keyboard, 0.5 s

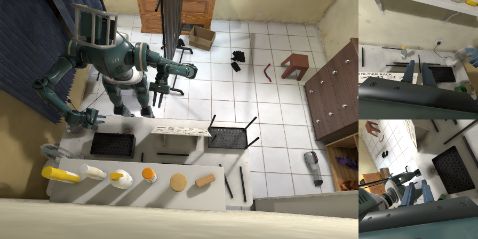R -438 1123 471, 40 86 32, -28 44 -85, 20. L -110 1030 524, -19 58 -80, -97 -1 23, 20. Base. Camera 1582, 2 92 39, 100 -2 0

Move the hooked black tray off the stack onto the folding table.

R> a46 f73 s7 k5 e17 j5 L> a13 f113 s27 i2 q2
